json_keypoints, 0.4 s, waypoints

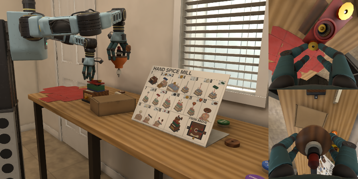R 490 -157 302, 0 0 -100, 92 39 0, 76, tips 19 -45 131, 19 47 131, -19 47 131, -19 -45 131. L 369 150 150, -8 4 -100, -48 -88 0, 23, tips 19 19 132, 19 -20 131, -19 -18 131, -19 19 131. Base. Camera 148 -1403 406, 32 92 -21, 95 -33 1
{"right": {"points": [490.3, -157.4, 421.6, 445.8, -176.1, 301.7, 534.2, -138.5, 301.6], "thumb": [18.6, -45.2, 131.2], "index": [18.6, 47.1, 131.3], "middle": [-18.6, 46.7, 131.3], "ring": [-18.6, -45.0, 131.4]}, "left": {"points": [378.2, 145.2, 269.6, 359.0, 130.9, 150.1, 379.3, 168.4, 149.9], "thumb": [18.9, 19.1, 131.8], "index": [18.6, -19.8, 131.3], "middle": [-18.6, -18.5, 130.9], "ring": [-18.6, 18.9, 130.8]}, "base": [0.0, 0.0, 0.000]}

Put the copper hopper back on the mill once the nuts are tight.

{"right": {"points": [490.1, -157.1, 422.9, 452.4, -172.9, 302.9, 527.4, -141.1, 302.9], "thumb": [17.7, -16.7, 128.0], "index": [26.6, 5.1, 122.3], "middle": [-10.6, 3.7, 122.3], "ring": [-15.6, -5.0, 122.4]}, "left": {"points": [383.7, 149.9, 269.3, 370.2, 157.1, 149.7, 393.4, 161.4, 149.7], "thumb": [18.9, 4.9, 126.1], "index": [18.6, 1.0, 123.3], "middle": [-18.6, 0.1, 123.7], "ring": [-18.6, 0.6, 123.6]}, "base": [0.0, -0.1, 0.000]}
